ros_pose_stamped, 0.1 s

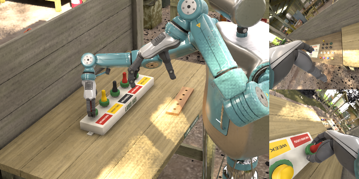R 553 -368 73, 0 0 -100, 28 96 0, 41, tips 14 19 124, 24 75 125, 6 75 125. L 459 250 530, 0 0 -100, -100 0 0, 96, tips 15 12 123, 21 -106 124, 4 -106 125. Base. Camera 764 1272 1087, -21 -85 -48, -97 25 -2
right_pose: {position: {x: 0.5534, y: -0.3684, z: 0.0734}, orientation: {x: -0.140, y: -0.990, z: 0.000, w: 0.001}}
right_gripper: {position: 0.0411}
right_thumb: {thumb_x: 0.0145, thumb_y: 0.0190, thumb_z: 0.1242}
right_index: {index_x: 0.0238, index_y: 0.0753, index_z: 0.1250}
right_middle: {middle_x: 0.0064, middle_y: 0.0749, middle_z: 0.1247}
left_pose: {position: {x: 0.4585, y: 0.2503, z: 0.5298}, orientation: {x: 0.707, y: -0.707, z: 0.002, w: 0.001}}
left_gripper: {position: 0.0960}
left_thumb: {thumb_x: 0.0152, thumb_y: 0.0120, thumb_z: 0.1231}
left_index: {index_x: 0.0212, index_y: -0.1057, index_z: 0.1242}
left_middle: {middle_x: 0.0041, middle_y: -0.1062, middle_z: 0.1253}
base: {forward: 0.0000, left: 0.0000, turn_left: 0.000}

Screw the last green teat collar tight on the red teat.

right_pose: {position: {x: 0.5536, y: -0.3679, z: 0.0735}, orientation: {x: -0.222, y: -0.975, z: 0.000, w: 0.001}}
right_gripper: {position: 0.0248}
right_thumb: {thumb_x: 0.0165, thumb_y: 0.0400, thumb_z: 0.1197}
right_index: {index_x: 0.0230, index_y: 0.0658, index_z: 0.1232}
right_middle: {middle_x: 0.0064, middle_y: 0.0653, middle_z: 0.1220}
left_pose: {position: {x: 0.4584, y: 0.2504, z: 0.5298}, orientation: {x: 0.707, y: -0.707, z: 0.002, w: 0.001}}
base: {forward: 0.0001, left: 0.0000, turn_left: 0.000}
